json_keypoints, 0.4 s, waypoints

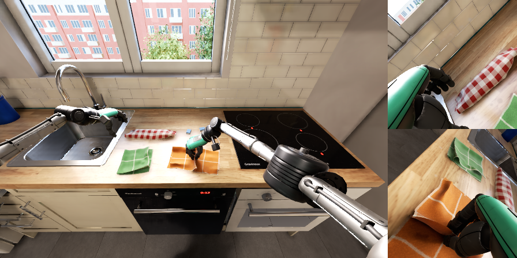R 561 -1 166, 0 0 -100, 5 100 0, 0, tips 13 36 125, 19 51 126, 4 50 126, -12 47 122, -28 49 110. L 621 347 309, 23 -6 -97, -94 24 -24, 73, tips 15 -3 125, 21 -90 125, 4 -91 126, -13 -91 122, -28 -93 108. Base. Head 0 39. Camera 87 0 734, 78 0 -63, 0 -100 0
{"right": {"points": [560.4, -0.8, 285.5, 560.3, -10.8, 165.5, 561.4, 9.2, 165.5], "thumb": [13.4, 36.3, 124.8], "index": [19.3, 51.0, 125.7], "middle": [4.3, 50.4, 125.6], "ring": [-12.2, 47.2, 121.6], "little": [-27.6, 49.0, 109.6]}, "left": {"points": [593.5, 353.7, 425.2, 577.4, 357.8, 297.6, 664.4, 335.4, 319.5], "thumb": [15.0, -2.9, 124.6], "index": [21.1, -90.3, 125.4], "middle": [4.3, -90.6, 125.7], "ring": [-12.8, -91.4, 121.9], "little": [-28.0, -93.0, 107.8]}, "base": [0.0, 0.0, 0.000], "head": [0.001, 0.680]}

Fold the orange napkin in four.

{"right": {"points": [560.3, -1.4, 294.4, 559.9, -11.6, 174.4, 561.0, 8.4, 174.4], "thumb": [17.8, 62.0, 114.8], "index": [19.5, 36.6, 119.6], "middle": [4.7, 43.7, 122.2], "ring": [-12.1, 46.7, 121.4], "little": [-27.7, 49.4, 109.6]}, "left": {"points": [594.2, 353.6, 424.9, 578.1, 357.6, 297.4, 665.0, 335.3, 319.1], "thumb": [15.1, -3.4, 124.7], "index": [21.1, -90.5, 125.4], "middle": [4.4, -90.3, 125.7], "ring": [-12.8, -91.2, 121.8], "little": [-27.9, -93.1, 107.8]}, "base": [0.1, 0.0, 0.000], "head": [0.003, 0.681]}
